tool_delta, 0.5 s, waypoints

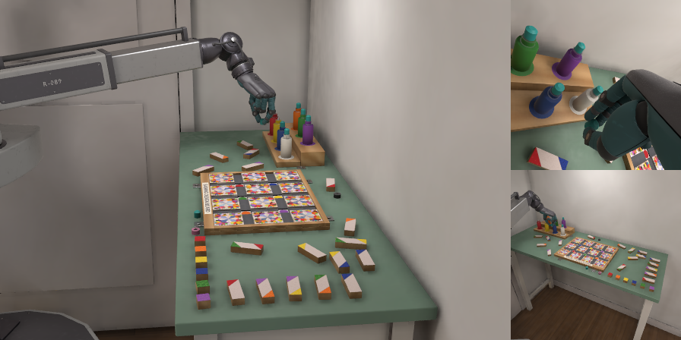R 22 437 1667, -1 100 -1, 82 0 -57, 8, tips 15 37 121, 24 58 122, 6 61 122, -8 29 68, -17 31 60. Base. Camera 557, 0 34 94, 100 0 0

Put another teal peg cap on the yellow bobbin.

R610479491500501467492t501505498i500498500m500498499r500500498l501500501
